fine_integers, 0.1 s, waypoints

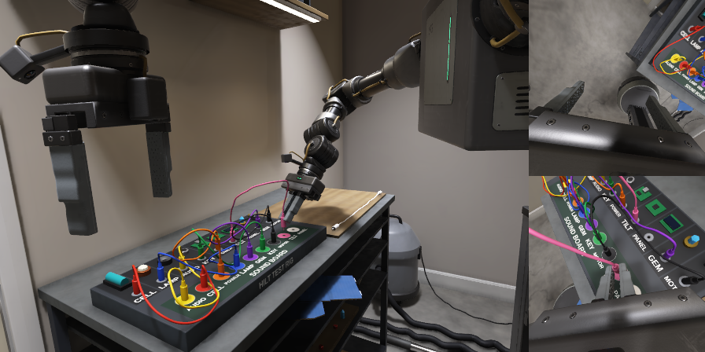R 449 -158 87, 41 51 -75, 78 -63 0, 11. L 490 400 284, 0 0 -100, 0 -100 0, 110. Base. Camera 276 676 364, 26 -95 -19, -97 -25 -5
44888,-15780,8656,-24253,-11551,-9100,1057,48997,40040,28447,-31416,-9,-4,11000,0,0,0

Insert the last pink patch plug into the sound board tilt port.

44845,-15833,7373,-24253,-11551,-9091,10,49002,40049,28436,-31417,-12,-9,11000,2,0,2
